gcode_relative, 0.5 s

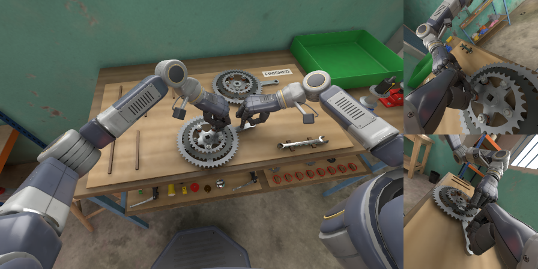R 456 -208 31, -1 36 -93, 22 91 35, 0, tips 21 44 81, 17 47 124, 6 44 74, -10 40 66, -23 39 60. L 459 -117 36, -1 -7 -100, 21 98 -7, 0, tips 23 -63 91, 19 -53 108, 7 -45 63, -10 -43 56, -22 -42 51. Base. Camera 101 -14 537, 55 -8 -83, -15 -99 0

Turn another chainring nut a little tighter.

T1 G91 G1 X1.7 Y3.3 Z9.8 A1.1 B-0.2 C0.0 S0.0
T1 M100 (index) 0.6 0.5 0.5
T2 G91 G1 X-0.9 Y-6.0 Z3.1 A-0.2 B0.0 C0.0 S0.0
T2 M100 (thumb) 0.0 -1.4 -0.3
T2 M100 (index) 0.2 1.5 -2.3
T2 M100 (little) -1.3 -0.1 0.0
M100 (base) 0.0 0.6 0.1
